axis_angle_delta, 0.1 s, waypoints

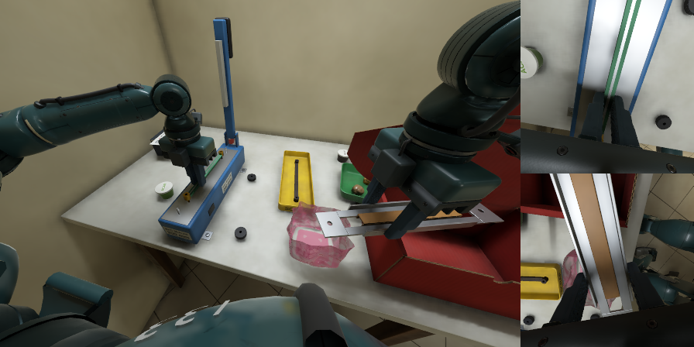R 320 -122 180, 0 0 -100, -94 -34 0, 49. L 395 260 100, 0 0 -100, -2 -100 0, 11. Base. Head 14 40. Camera 112 21 404, 74 19 -64, 25 -97 0

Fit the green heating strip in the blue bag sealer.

right position: 0.0 0.1 0.0; rotation: -0.42 -0.29 0.86 0.4; gripper: 4.0
left position: 0.0 0.1 -0.8; rotation: -0.72 0.48 -0.50 0.6; gripper: 0.0
base: 0.0 0.0 0.0
head: 0.0 -0.2
